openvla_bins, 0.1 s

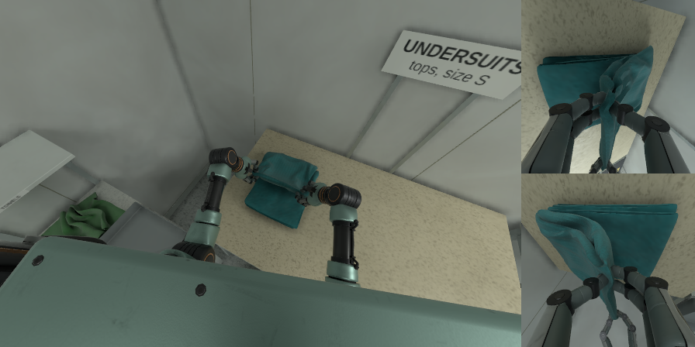R 170 79 760, -31 4 95, -46 87 -19, 1, tips 0 -8 142, 12 10 145, -12 11 145. L -23 0 810, 43 21 88, 39 -92 3, 1, tips 0 8 142, 12 -9 145, -12 -10 145. Base. Head 9 57. Camera 879, 0 -54 -84

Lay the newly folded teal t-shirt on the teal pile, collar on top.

126 134 131 127 127 130 0 128 128 128 128 128 128 128 128 128 126 135 131 128 127 128 0 128 128 128 128 128 128 128 128 128 128 128 128 128 128
